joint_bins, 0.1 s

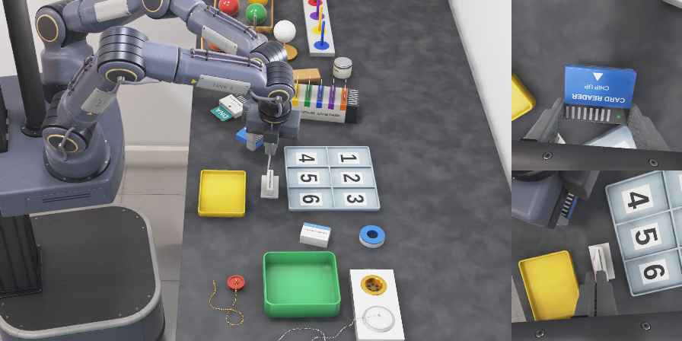R joints 23 23 13 80 -13 75 -78, 490 -339 124, 2 21 -98, 94 -34 -5, 0. L joints -41 76 10 36 -22 85 2, 497 -214 51, -4 -1 -100, 75 66 -4, 70. Torso joints 403. Camera 136 -1720 1380, 17 71 -68, 98 -21 2

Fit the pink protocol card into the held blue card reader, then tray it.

133 125 127 126 140 134 138 0 128 130 127 119 133 136 147 138 128
